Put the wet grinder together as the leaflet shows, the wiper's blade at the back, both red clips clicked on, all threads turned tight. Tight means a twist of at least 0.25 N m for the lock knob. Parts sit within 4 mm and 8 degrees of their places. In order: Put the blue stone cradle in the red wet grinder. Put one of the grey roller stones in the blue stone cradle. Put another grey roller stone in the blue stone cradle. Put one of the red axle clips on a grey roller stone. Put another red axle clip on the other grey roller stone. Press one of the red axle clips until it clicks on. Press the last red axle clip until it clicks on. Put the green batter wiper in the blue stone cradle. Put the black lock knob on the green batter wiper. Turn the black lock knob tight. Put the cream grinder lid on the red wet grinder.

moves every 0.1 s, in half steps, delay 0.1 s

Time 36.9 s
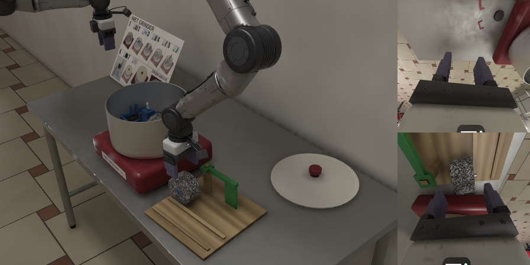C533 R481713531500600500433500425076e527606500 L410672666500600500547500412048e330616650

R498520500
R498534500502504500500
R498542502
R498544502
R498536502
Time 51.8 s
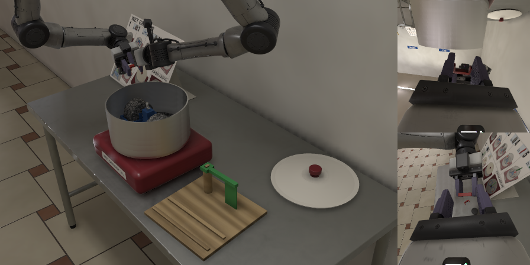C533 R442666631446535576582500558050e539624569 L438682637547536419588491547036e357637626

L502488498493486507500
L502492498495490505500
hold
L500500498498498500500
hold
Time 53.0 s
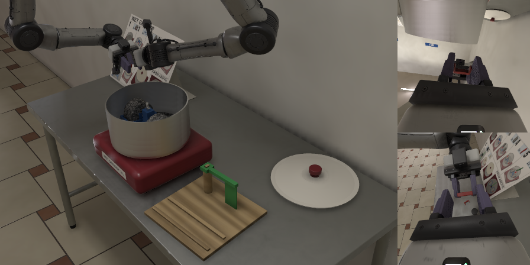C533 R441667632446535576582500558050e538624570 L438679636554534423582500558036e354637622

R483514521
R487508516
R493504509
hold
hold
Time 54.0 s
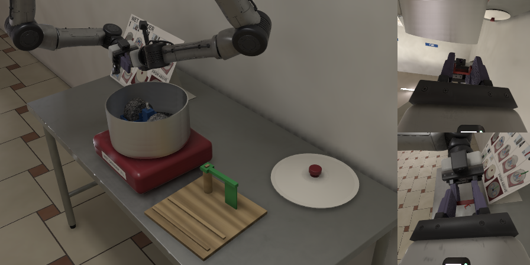C533 R437669637446534577582500558036e534627573 L438679636554534423582500558036e354637622

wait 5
L500500500500500500520
hold
hold
hold
hold
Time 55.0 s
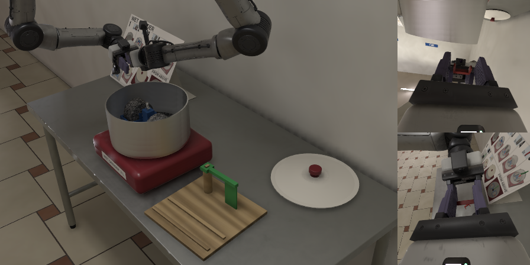C533 R437669637446534577582500558036e534627573 L438679636554534423582499558050e354637622

hold
L498498502
L495496509
L489492518
R500500500 L480488528
L479488530
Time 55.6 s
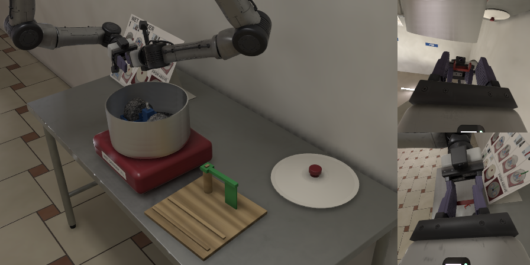C533 R437669637446534577582500558036e534627573 L437678638554534423582499558056e353636623

L484490523
L492494514
hold
hold
hold
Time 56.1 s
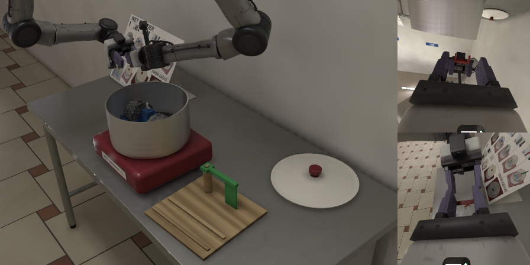C533 R437669637446534577582500558036e534627573 L434677643554534423582499558056e351635626

R501502492498500498500 L501504504503498504500
R499504482495500497500 L499512508505496505500
R498508466491500493500 L499522516510494509500
R498512450486498490500 L498534525513492514500
R498518431482498487500 L498546535518488521500
R498522417477496484500e511494494 L497556539520486525500
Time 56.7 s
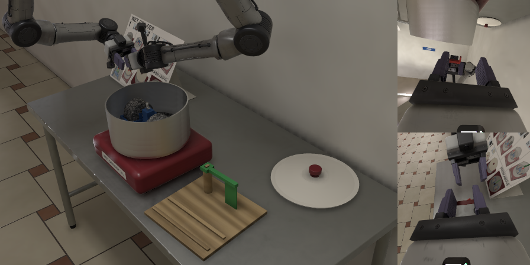C533 R437670632447539575582500558036e535626572 L433680645555540427580501560056e351635627

R497524409475496482500e507496493 L495558541523484527500
R498522415477496482500e502500489 L495560541523484527500
R498528431482498487500e496504487 L494558534523484527500
R498534454486498492500e494506489 L490560524523484527500
R498530478 L488560514525484526500
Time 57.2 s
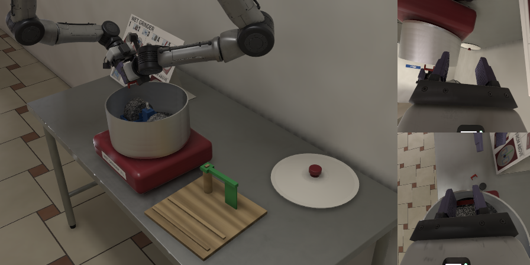C533 R437677610453561563580500560036e536626569 L432696656551566445569506572056e353635629

R499522494498500498500 L489560506525484526500
R500512500 L489558494523484527500
L487558484523484527500
L483558474523484527500
L481558469523484527500
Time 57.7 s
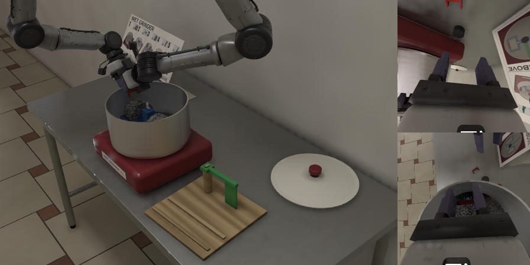C533 R437682607453564561580500561036e535627568 L429711657539586467557506582056e354636625

L482556467523484527500
L484556468522486525500
L487556474518488521500
L489556484513492514500
L494544491507496507500
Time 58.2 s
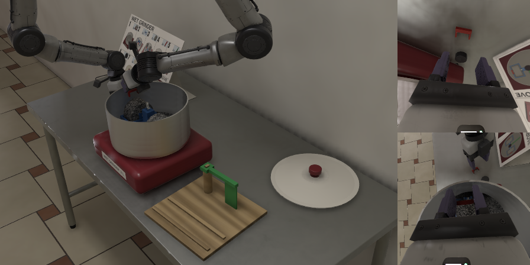C533 R437682607453564561580500561036e535627568 L425726649521597488545501589056e358639614

L498530498
R500500500 L498514500
hold
hold
hold
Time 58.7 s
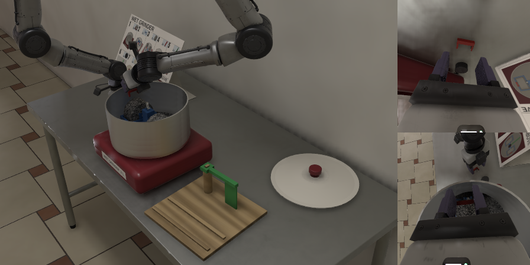C533 R437682607453564561580500561036e535627568 L424733647518598492543500590056e362639613

R495502509
R491508516498500498500
R489524518
R492540512
R495544505500502500500
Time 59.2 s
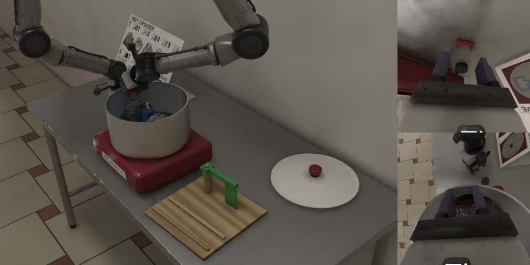C533 R435684610454565561580500561036e533628570 L424733648518598492543500590056e362639613

R498538500
R500528500
R502528500
R502528500 L498500500
hold
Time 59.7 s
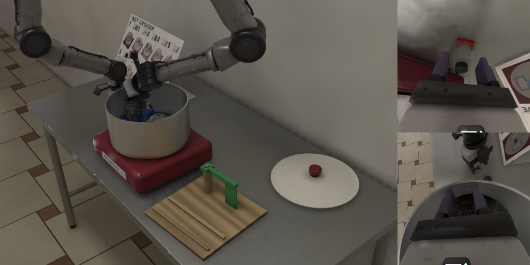C533 R435692610453564561580501560036e531629568 L424733647518598492543500590056e362639613

R498502500
hold
R500500500500500500510
R500500500500500500506
hold
hold
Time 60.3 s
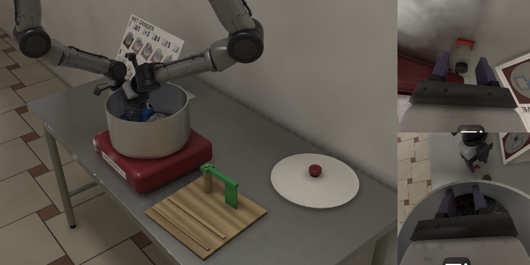C533 R435693610454565561580500560036e529630569 L424733648518598492543500590056e362640613

hold
hold
hold
hold
L500508500
L502520500
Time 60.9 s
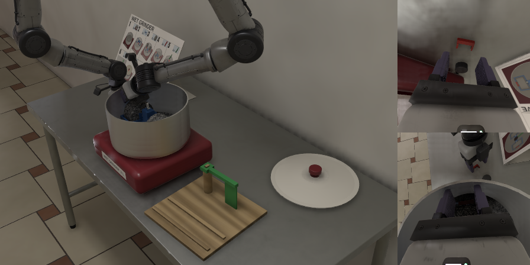C533 R435693610454565561580500560042e529630569 L424733647518598492543500590056e362640613

L506534497
L508544497498502502500
L505540495
L506526499
L502512498
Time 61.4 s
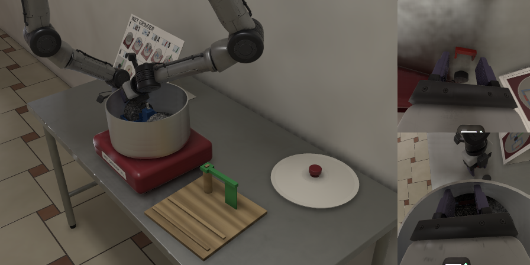C533 R435693610454565561580500560042e529630569 L426742647517598491544501590056e370640615

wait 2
L498500500500500500460
L498500500500500500460
L500500500500500500460
hold
L500500500500500500460
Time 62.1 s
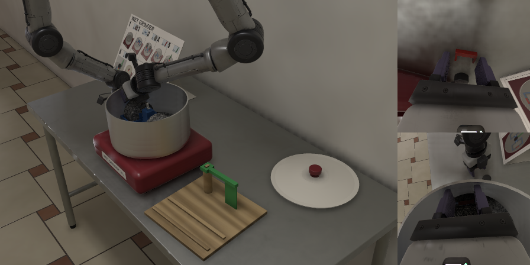C533 R435693610454565561580500560042e529630569 L426743647517598491544501590049e371641616

L500500500500500500460
hold
hold
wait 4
R500492498 L500490500
R502480498 L500478500502502500500e477498498
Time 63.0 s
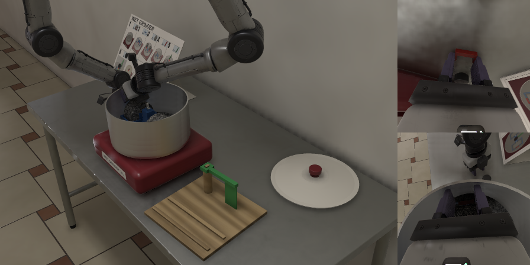C533 R435693610454565561580500560042e529630569 L426743647517598491544501590036e371641616

R505458495 L500458500504506499500
R507440495500498500508 L502446500506514499500
R511426504501492504500 L506444497511522496500
R513422518504484510500 L508448497515530495500
R515440538507476515500 L508452499518534497500
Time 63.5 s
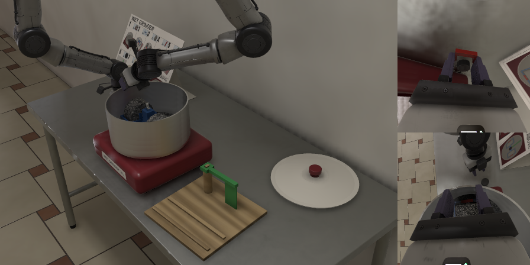C533 R436679610451564559578501563050e535626570 L426731646518598495554494584036e362639613

R513462551509470519500 L508452499520536497500
R514476558509468519500 L508452497520536497500
R515478554509468519500 L508452497518536497500
R521478549507468519500 L510452498517536495500e467488518
R525478542507468519500 L510454496517536495500
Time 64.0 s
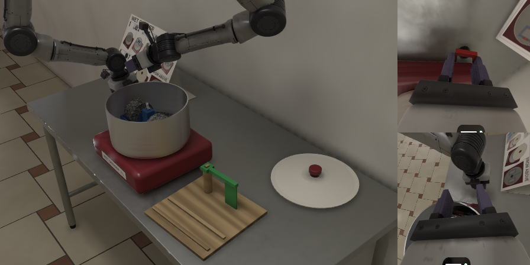C533 R440670623427550547558507581050e546616582 L429718646521598506577480560036e353637613

R528478536509468519500 L510454496518534497500
R533478525509466519500 L510452496518534497500
R541478515507466519500 L510452496520536497500
R546478506507466519500 L509452492519536495500
R550478498508468521500 L510452496519534495500
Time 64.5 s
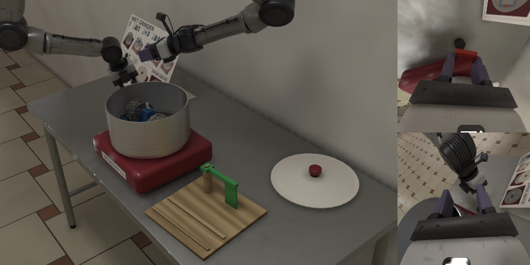C533 R449664630409534526530508595050e552609583 L431706645527595515591470529036e345634617

R554476493510468521500 L510452498519534495500
R557478488509468519500 L510452496518536497500e479486530
R557478488507468519500 L510452496518536497500e479486534
R551480489507472517500 L510452498520536497500e481486532
R541484491506478513500 L510452496520534497500
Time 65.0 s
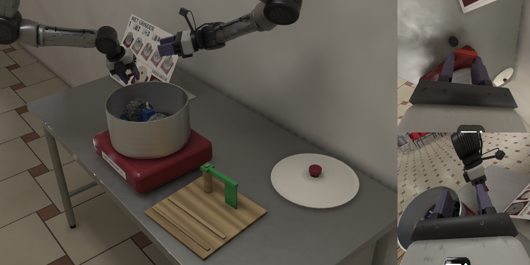C533 R463658628401516501501503600050e556607578 L433693644536591520593465493036e339631623

R527490493504484510500 L509452494518534497500
R518494497501490506500 L511452494517536495500
L510452496517536495500
L509452494518536497500
L511450494520534497500
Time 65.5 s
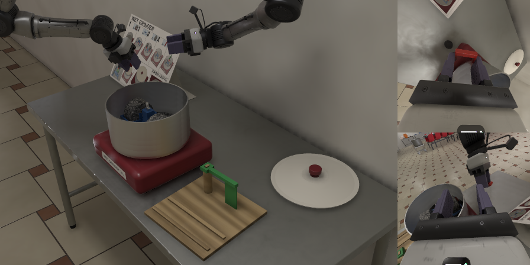C533 R469656627401510491491501600050e557605579 L436681643546586522584466459036e335627630

R500500500 L511452494519534495500
L513456492517536495500e494484538
L517460491518536497500e500486538
L524470486520536497500e509492531
L529480479517534495500
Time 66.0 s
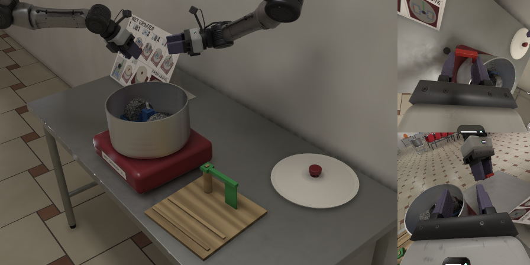C533 R469656627401510491491501600050e557605579 L440669641555581521565473429036e333623639

L534490474517534495500
L538494471518536497500
L542498471520536497500
L542500471520536497500
L539500469517534495500
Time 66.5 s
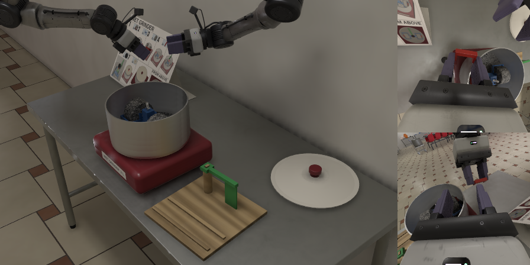C533 R469656627401510491491501600050e557605579 L448667634563576515541484410036e339624643

L539498469517534495500
L534500474516530497500
L529498479512524498500
L520500484508516499500e523500518
L510500490506512499500e515500516
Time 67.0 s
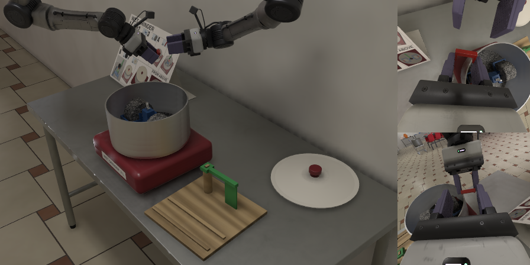C533 R469656627401510491491501600050e557605579 L458667627569572508513498401036e348627647

hold
hold
hold
hold
R494500499
R486502498
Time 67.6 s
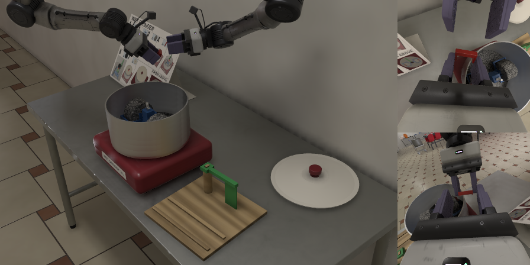C533 R469656627401510491491501600050e557605579 L459667626569572506509500400036e350627649

R473504498
R469506497502500502500
R471504499
R482504499500500500500
R490502500 L502500500
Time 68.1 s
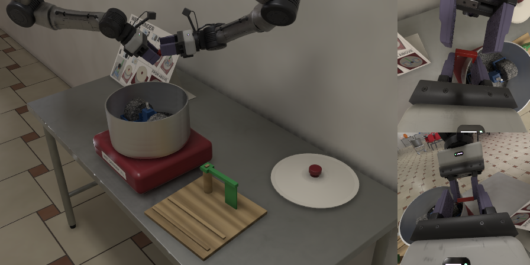C533 R463657627401510491491500600050e555608580 L459667626569572506509500400036e350627649

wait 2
R500500500500500500460
R500500500500500500460
R500500500500500500460
hold
R500500500500500500460
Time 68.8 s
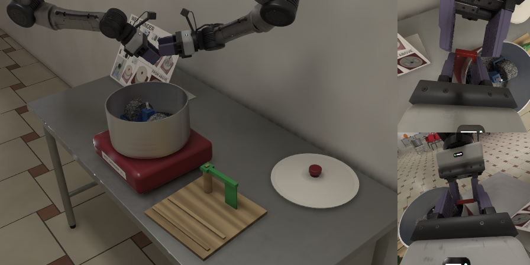C533 R461657626401510491491500600044e554608580 L459667626569572506509500400036e350627649

R500500500500500500463
hold
hold
L500500500500500500520
hold
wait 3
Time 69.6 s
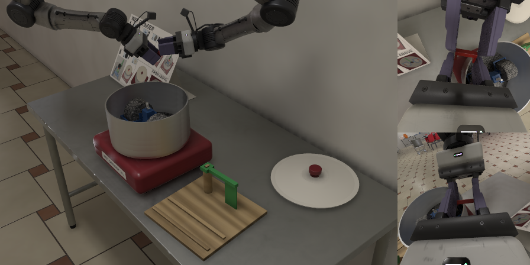C533 R462657626401510491491500600036e554608580 L459667626569572506509500400039e350627649

hold
L498496500
L492492499
L484484499
L475476498
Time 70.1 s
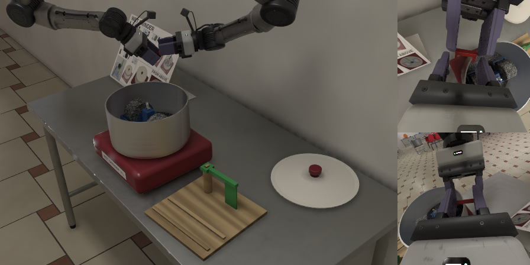C533 R462657626401510491491500600036e554608580 L458666626569572506509500400056e349626649

L475474498
L480480499
L487488498
hold
hold
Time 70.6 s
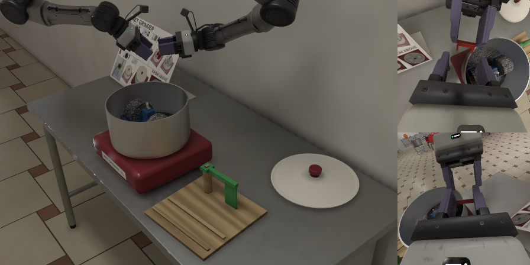C533 R461657626401510491491500600036e554608580 L453661626569572506509500400056e344624650

hold
hold
R503500495502496500500 L493504505498500502500
R505502491504492499500 L481508509499500506500
R509504484504486497500 L465514518500500514500
R510506476506480497500 L447520523500500522500
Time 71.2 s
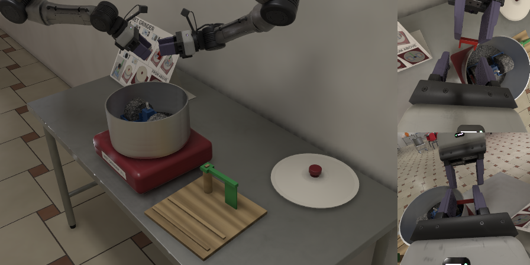C533 R462657626401510489489500599036e554608581 L452661626568573506509499400056e343623651

R517508469510472496500 L427528535497500529500e467460534
R520512462511466496500 L414534541495500533500e462452537
R522512460511462494500 L404536547496500537500e461450533
R521512458511462494500 L404538543497500539500e462452529
R523512458511462494500 L402538545498500539500e466454526
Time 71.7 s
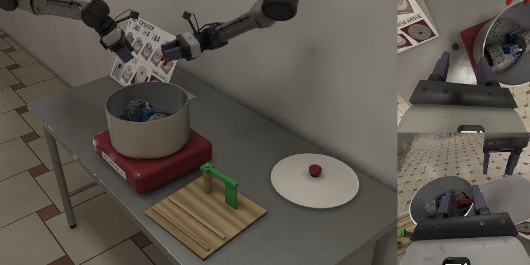C533 R466660617408515465464492593036e555605585 L432669635547588504509500400056e334613658

R523512458511462494500 L402536545498500539500
R523512458511462494500 L404534545496500537500
R521512458513462496500e500486524 L408532542496500535500
R520512460513464496500e498488527 L419528538497500531500
R518512460511464494500 L434522529498500527500
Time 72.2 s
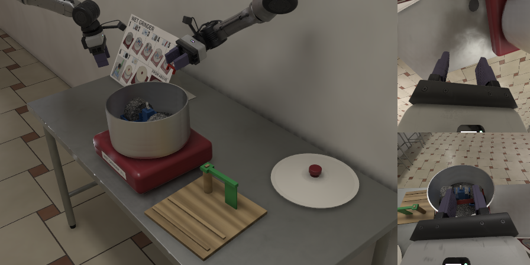C533 R472663606425525439435486574036e555602590 L407678646515599501509500400056e326602663

R515512459511462494500 L455516520499500518500
R511512460511462494500 L471510511498500513500
R510514462513462494500 L487504506
R508514462511462494500
R504512463511462494500
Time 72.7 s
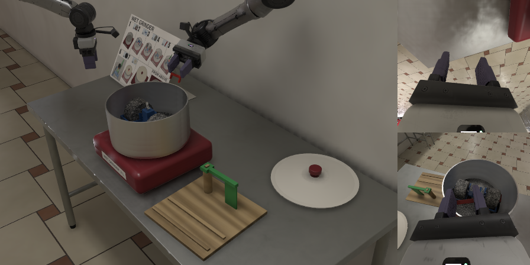C533 R476666596450536421413483547036e554601596 L396682651500600499510499400056e324599664

R500512464511464494500
R498512466513464496500
R496512466511464496500e475502535
R494512466511462494500
R490512467513462494500
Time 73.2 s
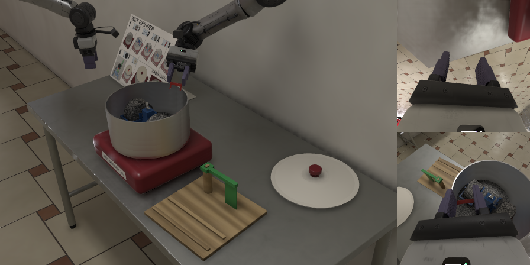C533 R477669587476545414403483518036e549601603 L396682651500600499510499400056e324599664

R488512466513464494500
R486512466511464494500
R484512468511462494500
R483512470511462496500e452528518
R483510470511464496500e454536504
